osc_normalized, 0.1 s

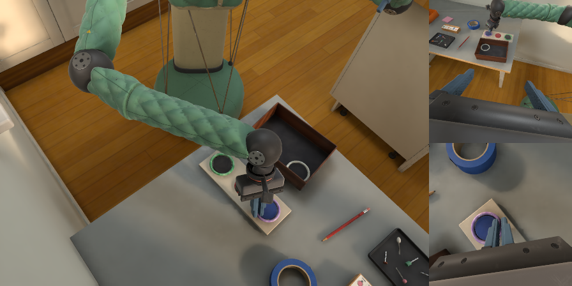R 968 80 31, 43 4 -90, 20 -98 5, 6. L 491 379 310, 56 -50 -66, -74 -65 -13, 110. Camera 1226 -106 894, -47 9 -88, 8 99 6

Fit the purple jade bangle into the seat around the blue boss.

[0.000, 0.000, 0.000, 0.000, 0.000, 0.000, 0.62, 0.000, 0.000, 0.000, 0.000, 0.000, 0.000, -1.00]
